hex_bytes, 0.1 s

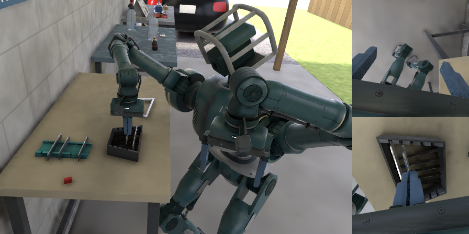R -132 567 903, -1 100 4, -100 -1 -2, 2. L 152 415 512, 0 100 0, -93 0 36, 110. Base. Camera 656, 4 48 87, 100 -7 0

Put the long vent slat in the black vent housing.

8037F481A800800800FFF800800800800800800000800800800
